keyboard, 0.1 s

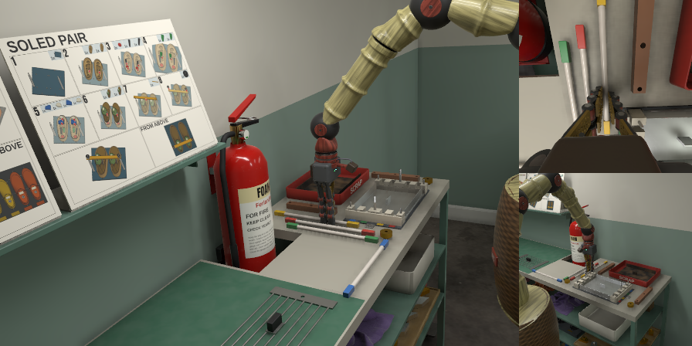R 151 623 1383, 0 100 1, 52 0 85, 11. Base. Camera 645, -3 32 95, 100 9 0

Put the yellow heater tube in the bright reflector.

> r8 s1 x4
